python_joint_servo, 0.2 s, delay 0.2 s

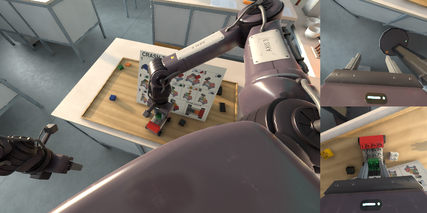R joints 97 47 -122 120 -64 -8 42, 372 -185 92, 0 1 -100, 88 47 0, 31. L joints 118 59 -128 136 -70 -1 -57, 330 225 168, 0 0 -100, -63 -78 0, 74. Torso joints 882. Base. Head -30 59. Camera 114 -34 678, 44 -26 -86, -51 -86 0
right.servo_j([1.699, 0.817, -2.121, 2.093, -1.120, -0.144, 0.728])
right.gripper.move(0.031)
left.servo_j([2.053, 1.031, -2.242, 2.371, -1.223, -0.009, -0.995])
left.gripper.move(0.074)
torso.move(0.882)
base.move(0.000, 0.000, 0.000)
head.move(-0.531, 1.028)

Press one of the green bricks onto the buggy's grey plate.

right.servo_j([1.690, 0.819, -2.127, 2.084, -1.111, -0.152, 0.716])
right.gripper.move(0.019)
